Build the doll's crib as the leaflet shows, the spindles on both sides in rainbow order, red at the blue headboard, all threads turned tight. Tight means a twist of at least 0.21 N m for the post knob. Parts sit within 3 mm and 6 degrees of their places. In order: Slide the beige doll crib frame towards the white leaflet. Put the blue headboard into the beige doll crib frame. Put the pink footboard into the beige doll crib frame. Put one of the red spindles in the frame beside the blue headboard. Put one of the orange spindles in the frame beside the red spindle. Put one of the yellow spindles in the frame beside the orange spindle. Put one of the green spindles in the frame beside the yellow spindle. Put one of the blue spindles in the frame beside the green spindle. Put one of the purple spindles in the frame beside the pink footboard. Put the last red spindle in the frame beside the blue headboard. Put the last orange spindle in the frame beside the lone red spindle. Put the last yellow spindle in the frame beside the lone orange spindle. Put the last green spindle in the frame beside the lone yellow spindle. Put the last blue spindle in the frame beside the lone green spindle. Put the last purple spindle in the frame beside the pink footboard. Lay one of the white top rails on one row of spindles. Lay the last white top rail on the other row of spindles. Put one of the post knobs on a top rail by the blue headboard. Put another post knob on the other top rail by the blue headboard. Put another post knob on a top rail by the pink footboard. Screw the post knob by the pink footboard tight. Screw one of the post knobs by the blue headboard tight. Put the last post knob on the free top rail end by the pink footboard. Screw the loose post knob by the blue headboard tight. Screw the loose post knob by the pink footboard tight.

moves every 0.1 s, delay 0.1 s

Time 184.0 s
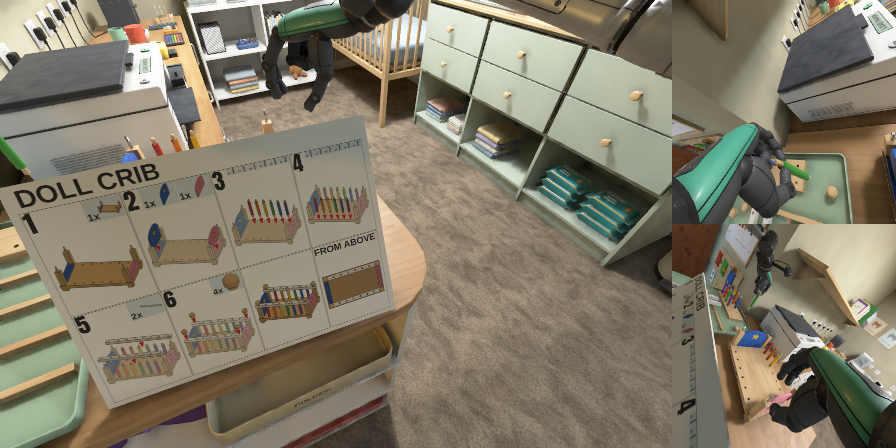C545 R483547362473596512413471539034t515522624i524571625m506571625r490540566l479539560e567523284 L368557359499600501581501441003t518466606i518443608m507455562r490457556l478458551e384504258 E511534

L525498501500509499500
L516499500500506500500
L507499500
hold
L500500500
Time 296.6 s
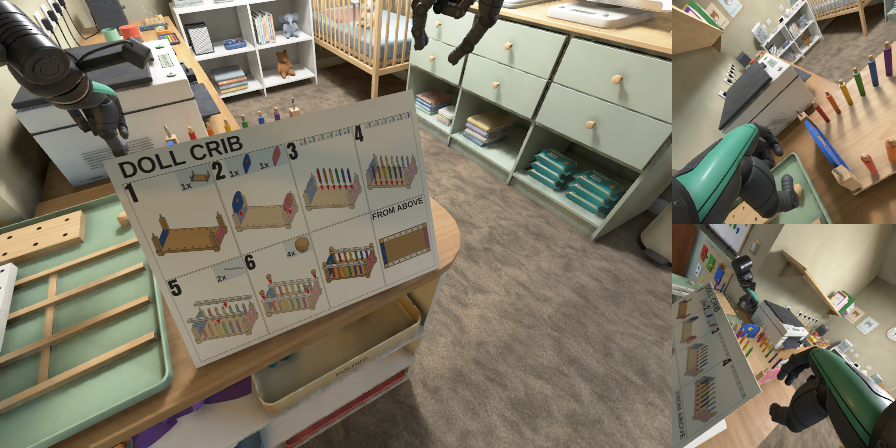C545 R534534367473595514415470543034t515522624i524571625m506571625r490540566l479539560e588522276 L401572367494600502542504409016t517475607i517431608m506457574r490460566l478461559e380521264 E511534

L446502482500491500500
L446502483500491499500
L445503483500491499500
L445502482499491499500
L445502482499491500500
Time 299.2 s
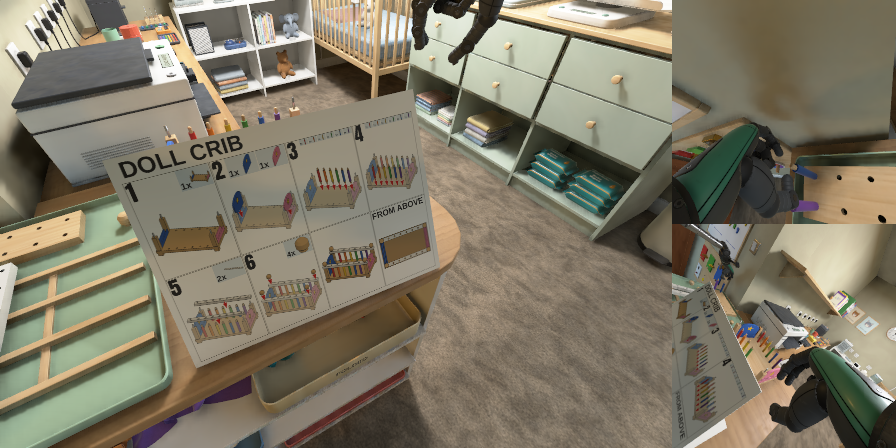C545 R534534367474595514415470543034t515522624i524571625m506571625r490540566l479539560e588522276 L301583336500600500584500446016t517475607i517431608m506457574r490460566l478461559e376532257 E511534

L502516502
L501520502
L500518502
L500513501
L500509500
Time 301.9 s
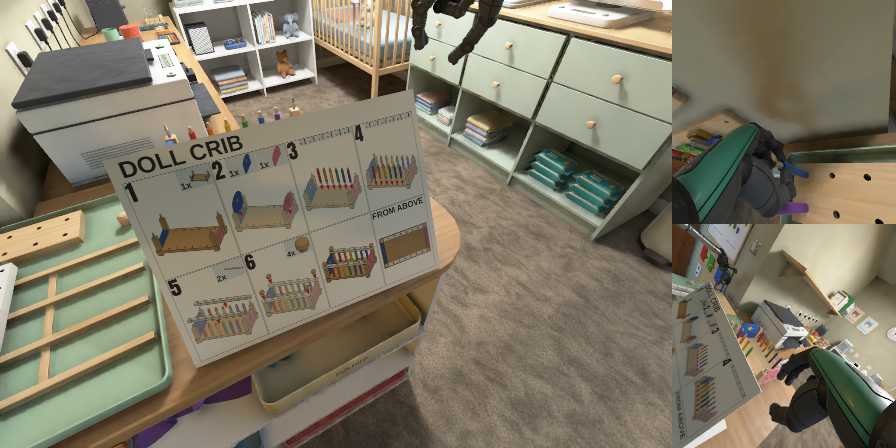C545 R534534367474595514415470543034t515522624i524571625m506571625r490540566l479539560e588522276 L301594336500600500584500446002t518467606i518442608m506456569r490460561l479461555e377532259 E511534

Lm500500497l500500498
R498500500 Lm500500497r500499497l500499498
R489504500500499500500 L501495500
R477509500500497500500 L501491499m500499498l500499498
R470512500500496500500 L500484499m500499498r499499499
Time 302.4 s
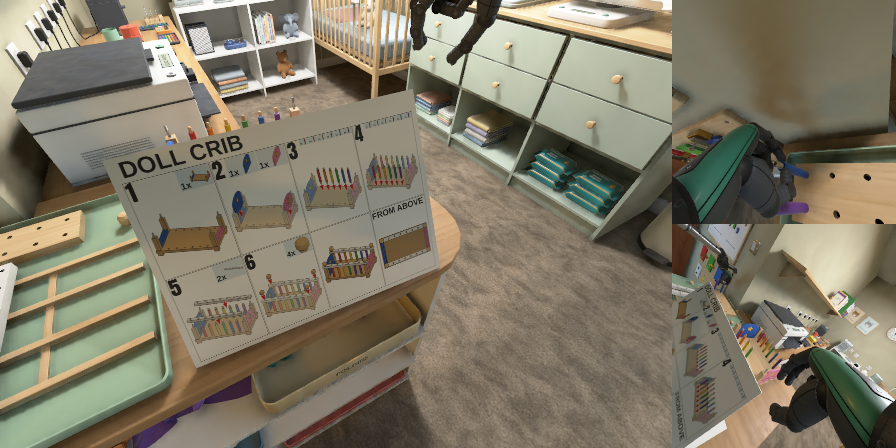C545 R531535367473595513415470543034t515522624i524571625m506571625r490540566l479539560e586522277 L301592336500600500584500446002t518467606i518443608m507456565r490459557l479460552e377532259 E511534

R470512500500496500500e487502507 L500477499
R478509500500497500500 L501462500
R486505500 L502451500r500499499l500499500
R494502500 L503444500
R498501500 L508446501499501499500
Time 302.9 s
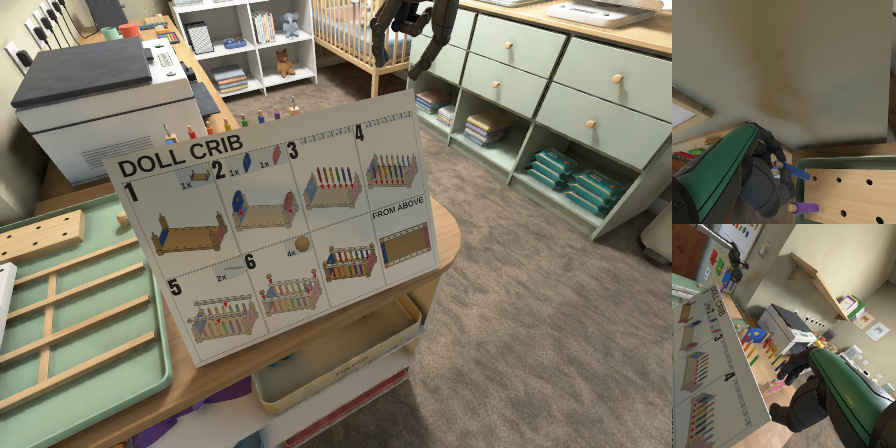C545 R519540367473596512412471538034t515522624i524571625m506571625r490540566l479539560e581523279 L302572336500600500584501446003t518467606i518443609m507455563r490458556l478459551e376529257 E511534

L522457507499504499500
L537470512499506499500
L548485515500508500500
L553494516500509500500e494532491
L556499517500510499500e498526493
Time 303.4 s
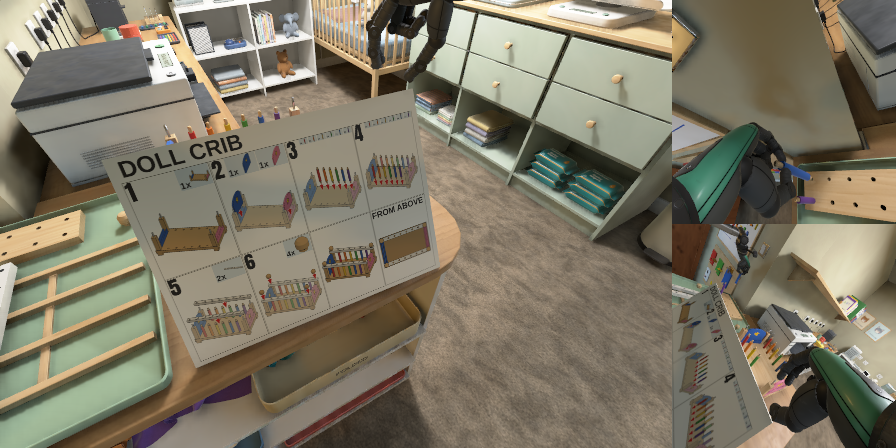C545 R519540367473596512413470538034t515522624i524571625m506571625r490540566l479539560e581523279 L317558341500600500579500439003t518467606i518443609m507455563r490458556l478458551e375536254 E511534

L556500516499510499500e499514495
L556499516500510499500
L556499517500509499500
L556500517500509499500
L556500517500510499500
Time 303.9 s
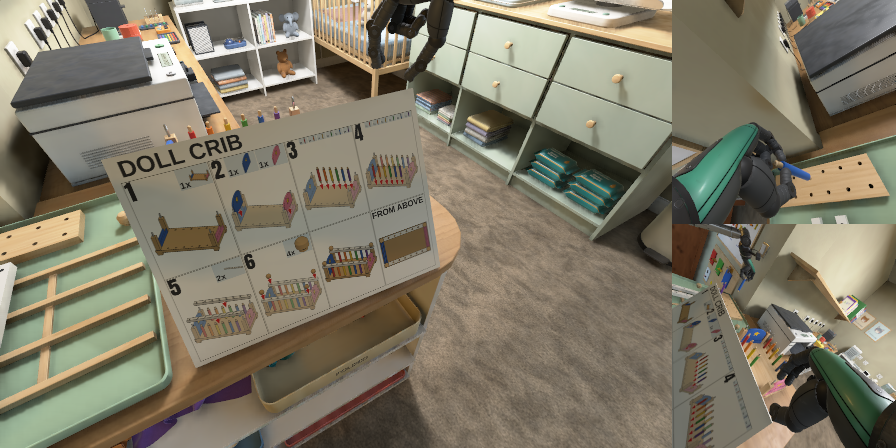C545 R519540367473596512413470538034t515522624i524571625m506571625r490540566l479539560e581523279 L344557349499600500568500427003t518467606i518443609m507455563r490458556l478458551e375539252 E511534

L556500516500510499500
L556499516500510499500
L556499517500510499500
L556499517500510499500t499496498i502507495r500499499
L556499517501509499500
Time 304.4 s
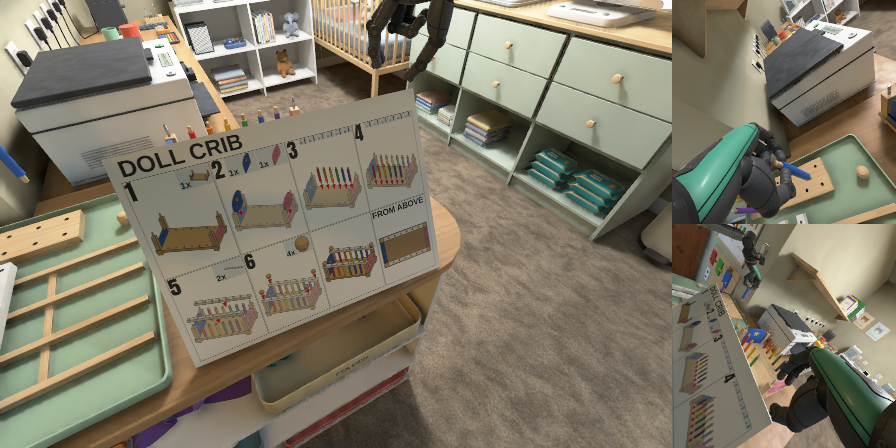C545 R519540367473596512413470538034t515522624i524571625m506571625r490540566l479539560e581523279 L371557357499600499555500417003t518467606i518443609m507455563r490458556l478458551e375530255 E511534

L556499516501509499500
L556499516500510499500
L556499516500510499500e513471517
L556499517501510499500e516474521
L556499517501509499500e518475521
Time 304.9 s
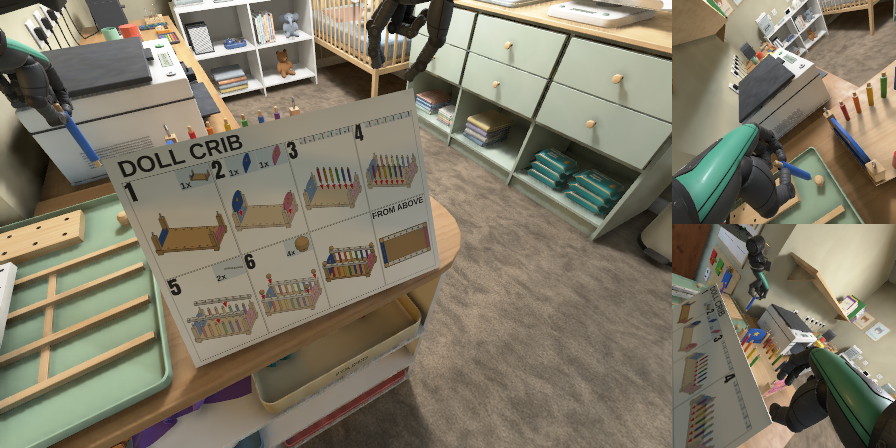C545 R519540367473596512413470538034t515522624i524571625m506571625r490540566l479539560e581523279 L399557365499600500541500409002t517466606i519443608m507455563r490457556l478458551e381515263 E511534

L556499516500510499500e521475522
L556499516500510499500e523478523
L554499516501509499500e524482523
L551499515501508499500
L544499513500508499500
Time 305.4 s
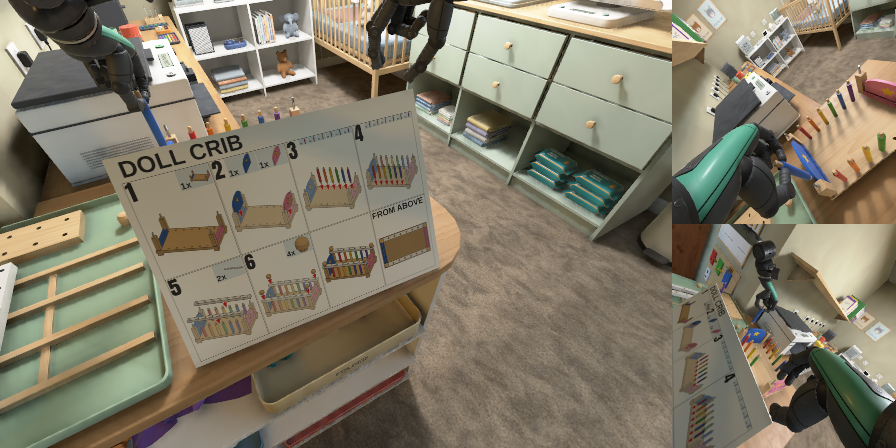C545 R519540367473596512413470538034t515522624i524571625m506571625r490540566l479539560e581523279 L426556373499600500526500404002t517466606i519443608m507455563r490457556l478458551e393504274 E511534

L536499510500506499500
L524500506501504499500
L515499504501503499500
L507500502
hold
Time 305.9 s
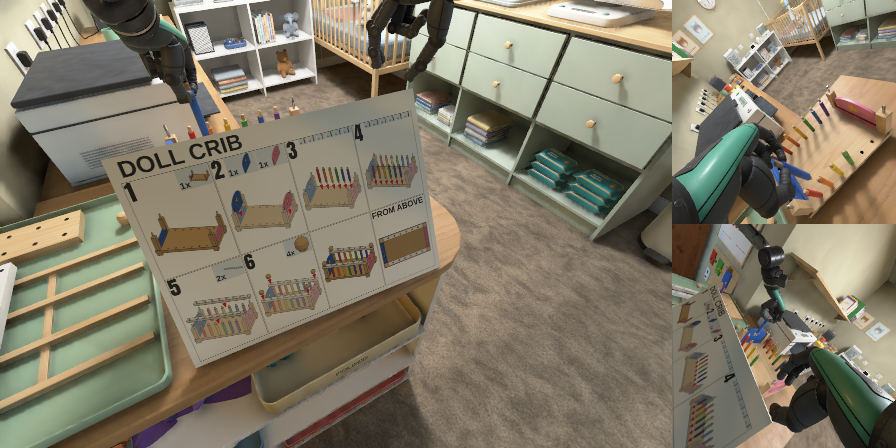C545 R519540367473596512413470538034t515522624i524571625m506571625r490540566l479539560e581523279 L440556377500600500518500402002t517466606i519443608m507455563r490457556l478458551e399502279 E511534

hold
hold
B502497498
B508489494
Lt501497499 B517478487
L505500501500500501500 B523469483
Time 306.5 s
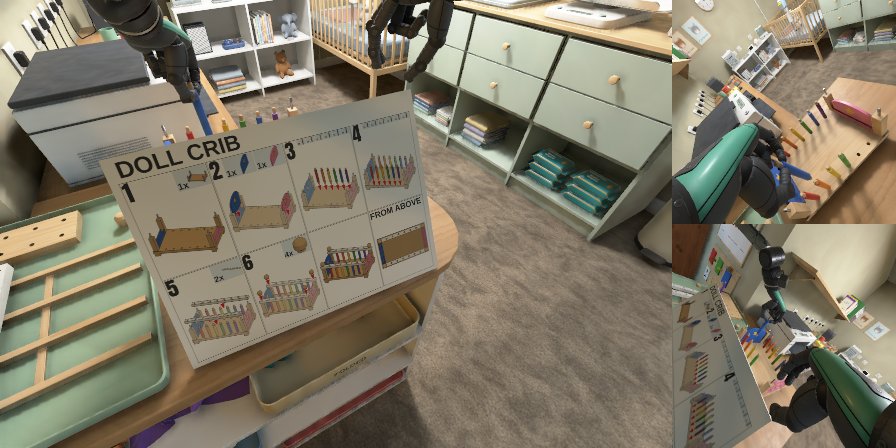C545 R519540367474596512412471538034t515522624i524571625m506571625r490540566l479539560e585523280 L440556377501600500518500402002t517466606i519443608m507455563r490457556l478458551e403502281 E511534

B524467481
B520472484
B513483490
L493498497
hold
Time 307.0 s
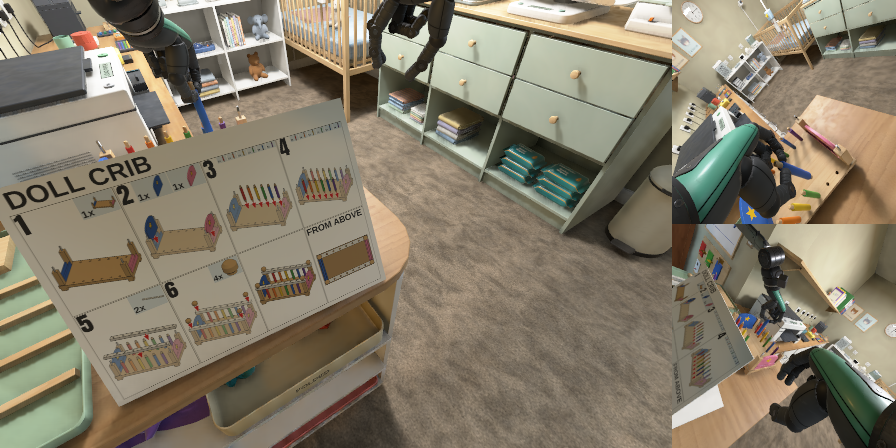C546 R519540367472595512413470539034t515522624i524571625m506571625r490540566l479539560e580523279 L440556376499600500518500402003t518467606i519443608m507455563r490457556l478458551e397501279 E511534

hold
hold
hold
hold
hold
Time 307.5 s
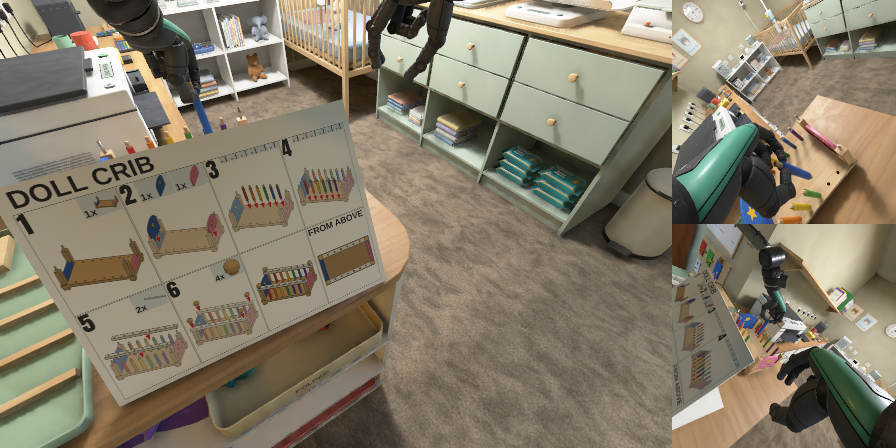C546 R519540367473595512413470539034t515522624i524571625m506571625r490540566l479539560e581523279 L440556377500600500518500402003t518467606i519443608m507455563r490457556l478458551e398501279 E511534

hold
hold
hold
L499510500
L497521500
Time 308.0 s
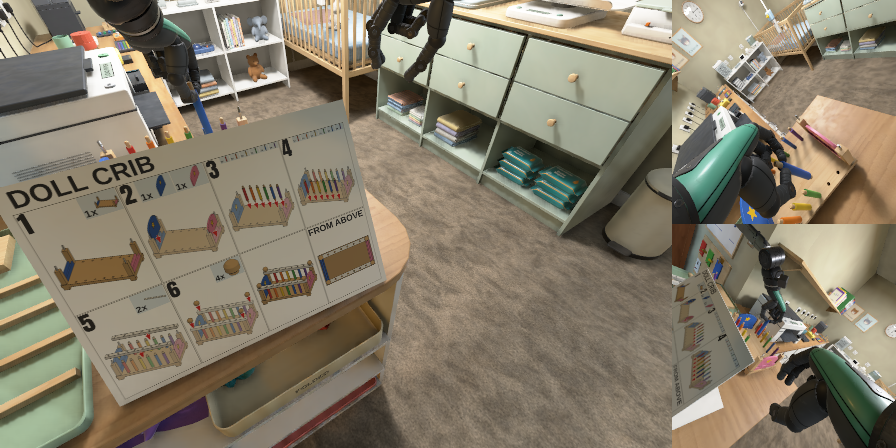C545 R519540367473596512413470538034t515522624i524571625m506571625r490540566l479539560e581523279 L440557377500600500518500402003t518467606i519443608m507455563r490457556l478458551e399502279 E511534

L497534499
L499541500
L500543500
L500540500
L500532499
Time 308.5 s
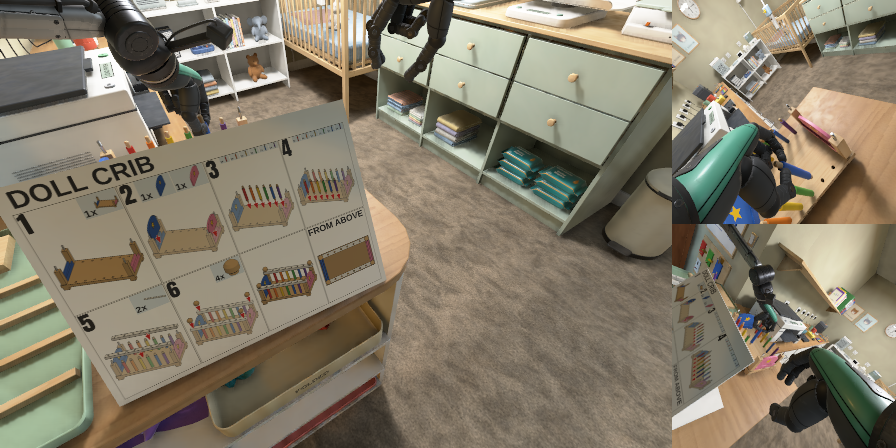C545 R519540367473596512413470538034t515522624i524571625m506571625r490540566l479539560e581523279 L439577377500600500518500402003t518467607i519443608m507455563r490457556l478458551e398507282 E511534

L500525499
L500516500
L500509500
L500504500
L500502500
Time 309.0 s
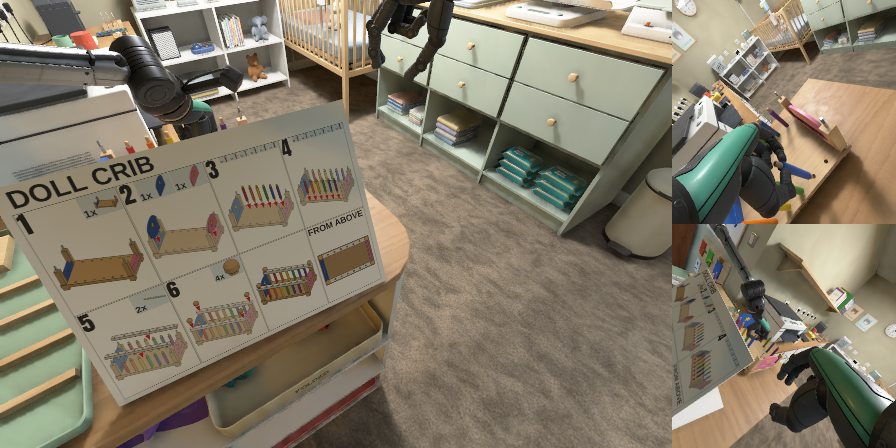C545 R519540367473596512413470538034t515522624i524571625m506571625r490540566l479539560e581523279 L439585377500600500518500402003t518467607i519443608m507455563r490457556l478458551e399509284 E511534

L500501500
hold
hold
L502501501500500503500
L503502502501500504500
L504502502501500504500
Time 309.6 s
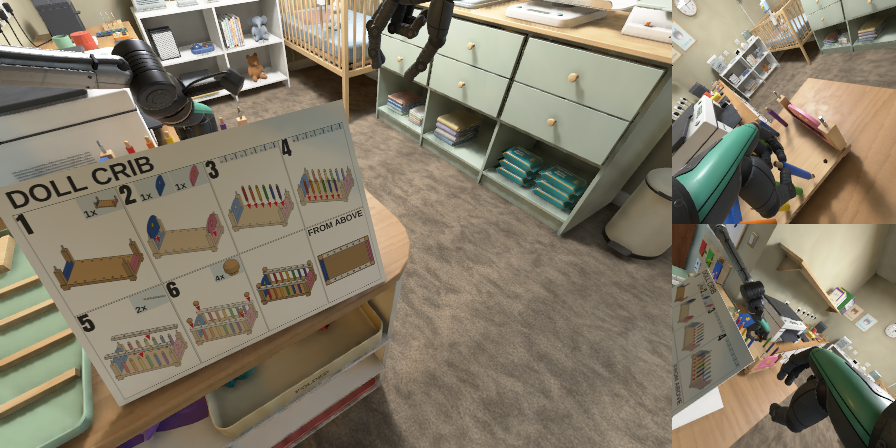C545 R519540367473596512413470538034t515522624i524571625m506571625r490540566l479539560e581523279 L439585377498600500518501402003t518467607i519443608m507455563r490457556l478458551e401508285 E511534

hold
L501500500500500502500
hold
hold
hold
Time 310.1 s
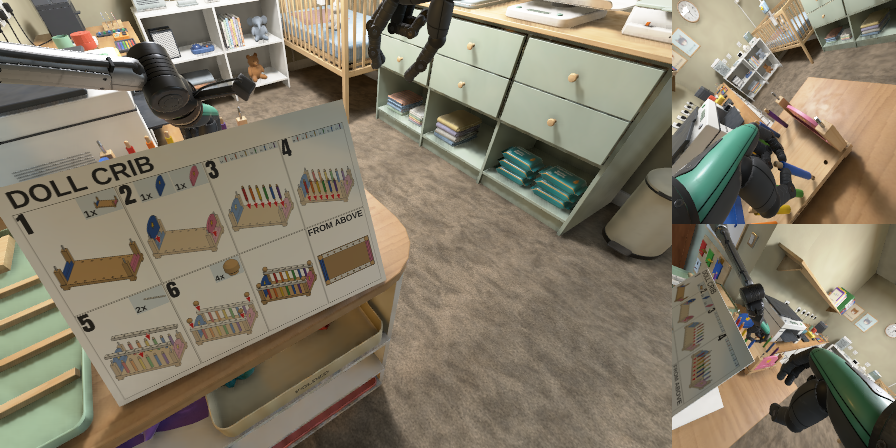C545 R519540367473596512413470538034t515522624i524571625m506571625r490540566l479539560e581523279 L440586377495600501518502402003t518467607i519443608m507455563r490457556l478458551e402508286 E511534

hold
L500501499t501496498
L500503499
L500505499
L500505500
L500504500
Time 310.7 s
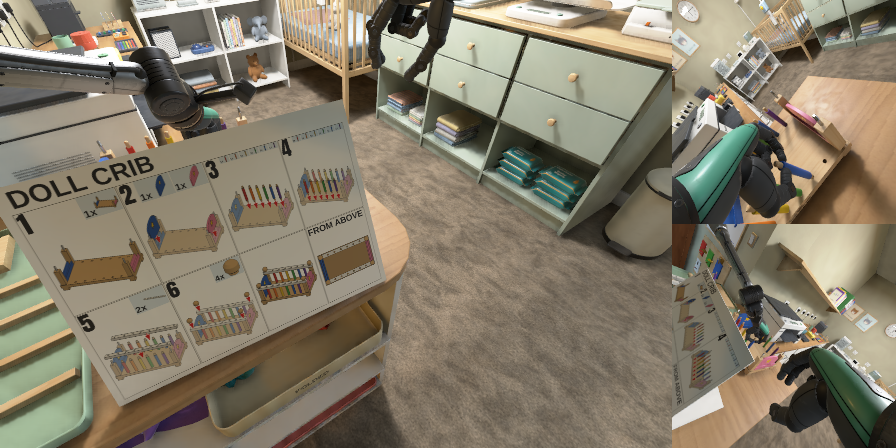C545 R519540367473596512413470538034t515522624i524571625m506571625r490540566l479539560e581523279 L440588377495600501518502402003t518467606i519443608m507455563r490457556l478458551e402508286 E511534

L500503500
L500502500
L500502500
hold
hold
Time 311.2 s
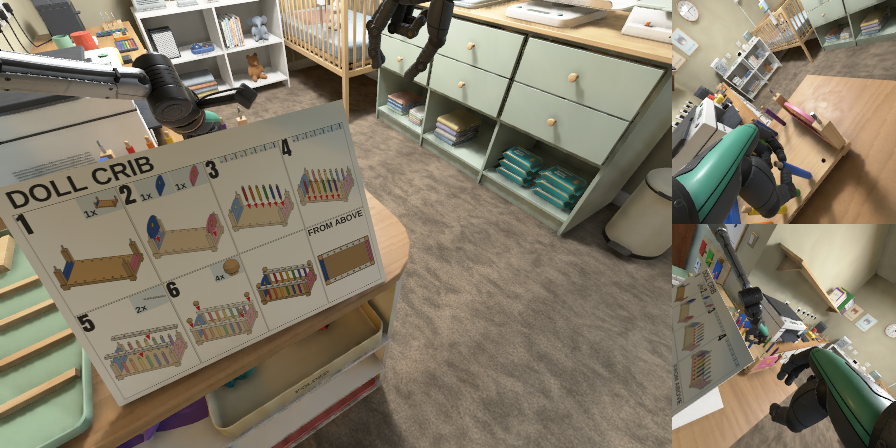C545 R519540367473596512413470538034t515522624i524571625m506571625r490540566l479539560e581523279 L440589377495600501518502402003t518467606i519443608m507455563r490457556l478458551e402509286 E511534

hold
L500501499
L500504499
L500506499
L500505500
L500503500
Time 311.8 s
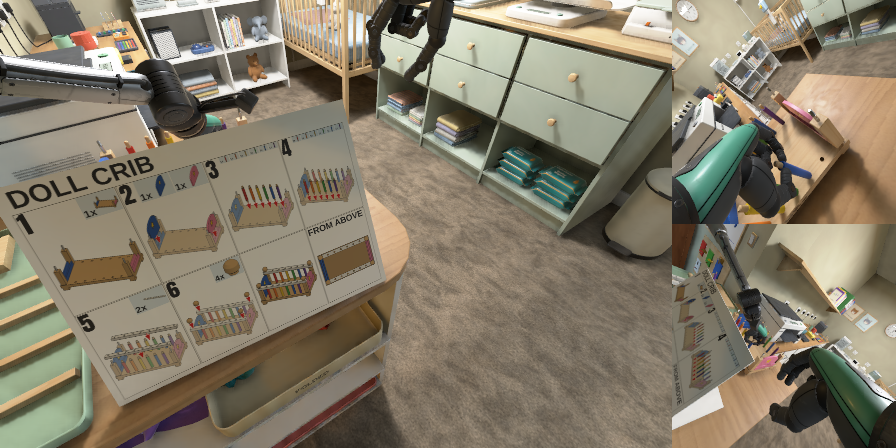C545 R519540367473596512413470538034t515522624i524571625m506571625r490540566l479539560e581523279 L440591377495600501518502402003t519467606i519443608m507455563r490457556l478458551e402509287 E511534

hold
L500501500
L500502500
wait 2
Lt500498499i500504498
Lt499500500i500501500
Lt500501500i500499500
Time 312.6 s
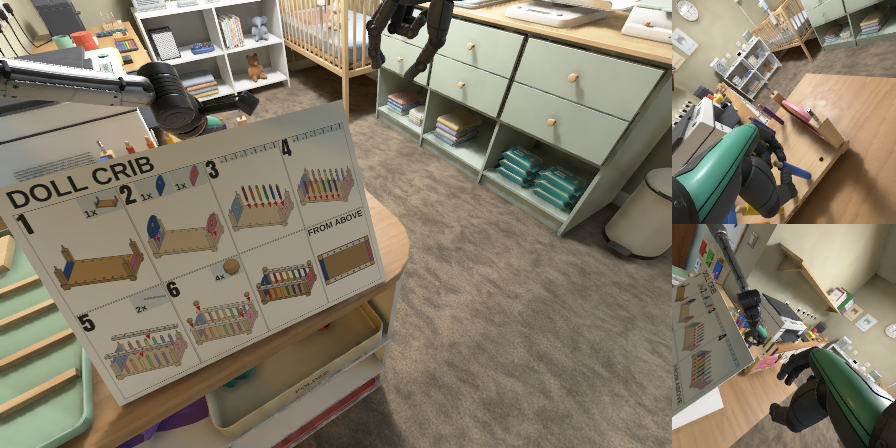C545 R519540367473595512413470538034t515522624i524571625m506571625r490540566l479539560e581523279 L440591377495600501518502402003t519467606i519443608m507455563r490457556l478458551e403509287 E511534

Lt500502500i500498500
Lt500503500i500497500
Lt500503500i500497500
Lt499508501i499491500m500501504r500502504l501502502
Lt499506501m500502507l501503503
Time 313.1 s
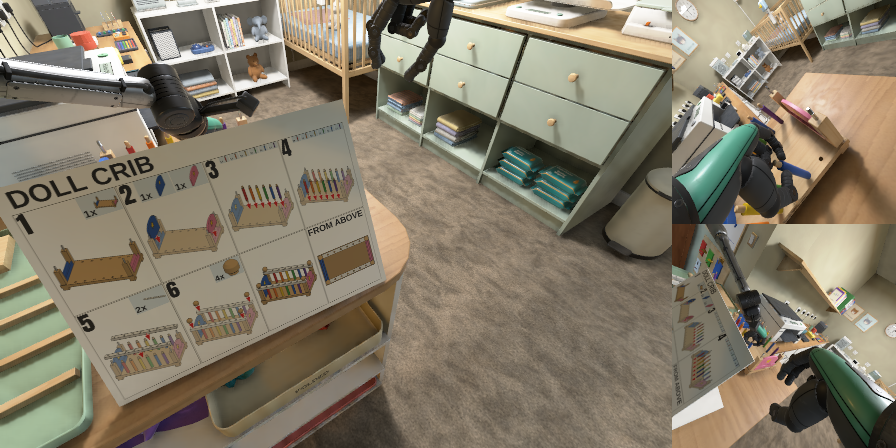C545 R519540367473596512413470538034t515522624i524571625m506571625r490540566l479539560e581523279 L440592377495600501518502402014t518474607i519435608m507456565r490458558l478460552e403510287 E511534

Lt499503500i498494500m500501507r500502507l500502505
Lm500500506
Lm500499504r500500504l501500503
Lr500500502l501500502
Lm500500502r500500502
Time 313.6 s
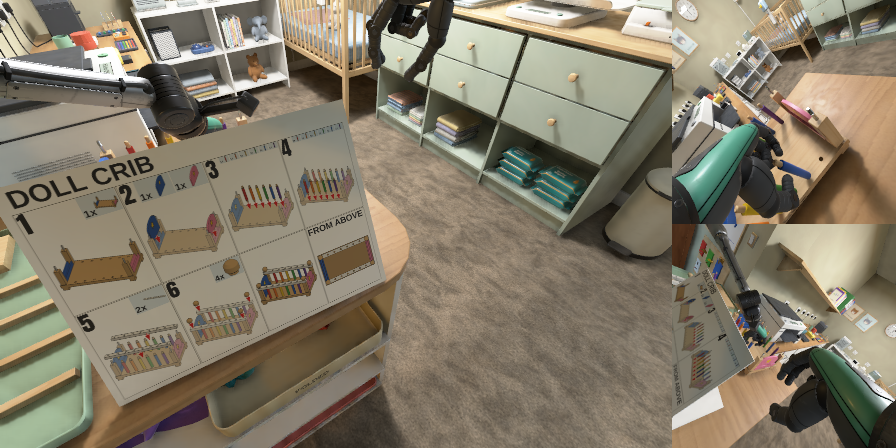C545 R519540367473596512413470538034t515522624i524571625m506571625r490540566l479539560e581523279 L440592377495600501518502402017t517475607i517431608m507456573r490459564l479461557e403510287 E511534

L500499500r500500502l500500502
L500486499
L500464499
L494450497500499499500
L484452492500497499500
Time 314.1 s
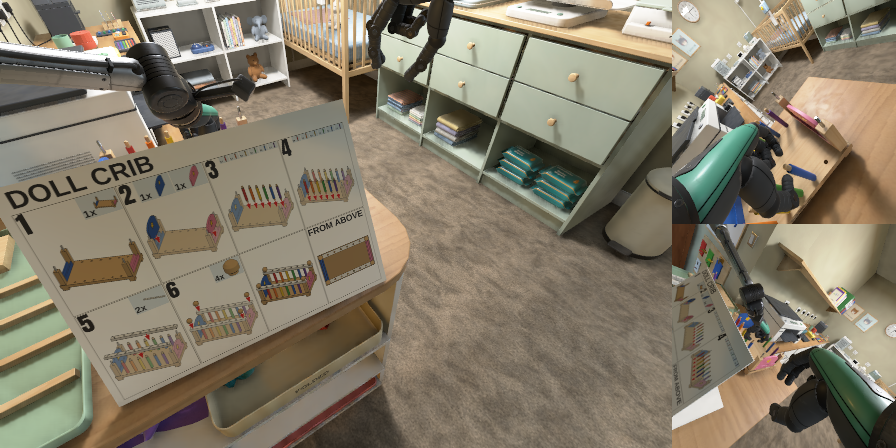C545 R519540367473595512413470538034t515522624i524571625m506571625r490540566l479539560e581523279 L439580377495600501518502402016t517475607i517431608m507457574r490459566l479461559e401506284 E511534

L470466485500493500500
L457483480499490500500
L448496476499488500500
L445502475499487499500
L446502474500487499500
